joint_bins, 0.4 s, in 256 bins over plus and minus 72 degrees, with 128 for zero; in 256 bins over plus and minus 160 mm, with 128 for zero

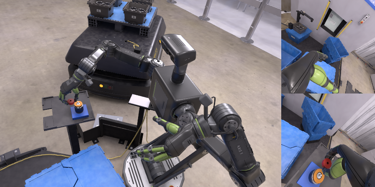R joints 101 39 -85 98 -109 78 -127, 554 -131 1042, 0 0 -100, 99 14 0, 29, tips 15 24 124, 24 68 126, 6 69 125, -10 41 57, -21 41 52. L joints 36 102 27 105 109 -87 103, 338 379 1340, 57 -70 -43, -65 -70 28, 96, tips 15 12 123, 21 -106 124, 4 -106 125, -13 -107 122, -28 -104 102. Torso joints 367. Base. Camera 528 706 1840, -30 -68 -67, -94 32 10

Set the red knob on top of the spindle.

128 137 132 137 137 125 113 37 127 129 128 128 127 127 128 127 128 128 129 127 128 128 128 128 128 128 128 128 128 128 255 128 128 128 128 128 128 128 128 128 128 128 128 128 128 128 128 128 128 128
